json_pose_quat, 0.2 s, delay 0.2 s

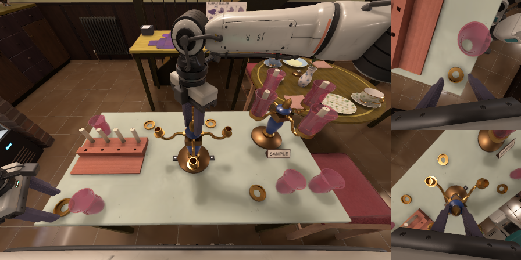R 448 7 208, 0 0 -100, -77 -64 0, 39. L 255 454 51, 0 0 -100, -87 -50 0, 75. Base. Head 0 50. Camera 147 0 551, 64 0 -77, 0 -100 0
{"right": {"position": [0.448, 0.007, 0.208], "rotation": [0.000, -0.905, 0.426, 0.001], "gripper": 0.039}, "left": {"position": [0.255, 0.454, 0.051], "rotation": [0.000, 0.866, -0.500, 0.000], "gripper": 0.075}, "base": [0.000, 0.000, 0.000], "head": [0.000, 0.872]}

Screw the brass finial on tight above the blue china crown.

{"right": {"position": [0.448, 0.007, 0.209], "rotation": [0.001, -1.000, 0.002, -0.003]}}
